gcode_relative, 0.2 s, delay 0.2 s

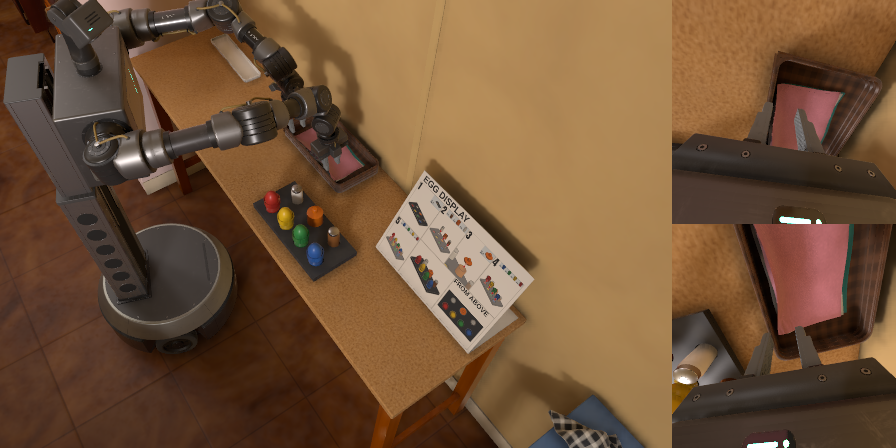R 679 -154 83, 9 3 -100, 93 35 10, 32. L 608 36 83, 9 4 -100, 93 35 10, 32. Camera 373 -1349 1486, 15 56 -82, 97 -25 1

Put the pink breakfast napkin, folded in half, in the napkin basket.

T1 G91 G1 X-3.1 Y-1.8 Z20.3 A-0.8 B1.7 C0.0 S59.6
T2 G91 G1 X-3.3 Y-1.2 Z20.3 A-0.7 B1.9 C-0.1 S59.7
